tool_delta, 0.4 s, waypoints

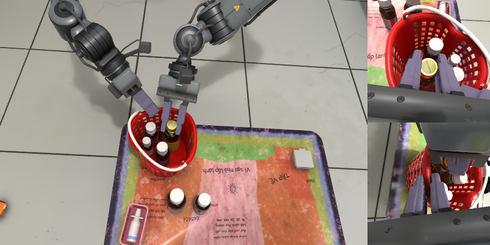R -50 608 360, 62 66 -43, 21 -67 -72, 13. L 1 599 304, -17 63 -76, -98 0 21, 25. Camera 982, 5 88 47, 100 -5 0

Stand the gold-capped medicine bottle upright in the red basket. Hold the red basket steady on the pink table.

R500498500500500500496 L499500501500500500514
